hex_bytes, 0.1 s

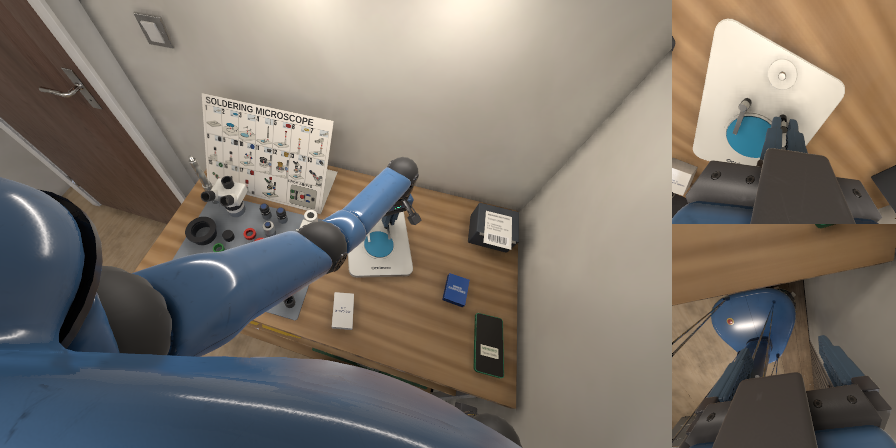R 243 795 -34, 1 100 5, 95 0 -30, 94. L 160 799 494, -1 100 0, 95 1 30, 11. Base. Camera 854, 0 86 52, 100 0 0

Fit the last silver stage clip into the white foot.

8008008008008008000008007FF808800800800FED800800800
